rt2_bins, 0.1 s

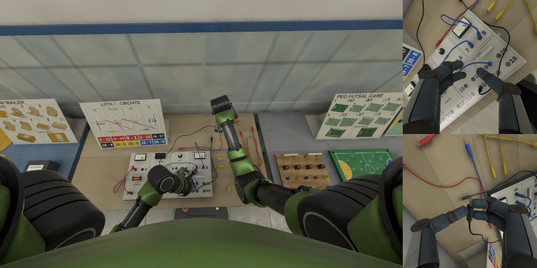R 531 -102 149, -21 -1 -98, -95 24 20, 5, tips 0 -11 128, 12 11 130, -12 11 131. L 263 64 153, 47 -12 -88, -70 -65 -29, 23, tips 0 20 146, 12 -20 147, -12 -19 146. Base. Head 0 62. Camera 96 1 905, 47 0 -88, 0 -100 0

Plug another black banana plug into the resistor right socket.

0 121 129 133 124 103 128 255 128 129 128 128 128 128 128 128 128 135 125 133 121 109 111 208 128 128 128 128 128 128 128 128 128 128 128 128 128 128
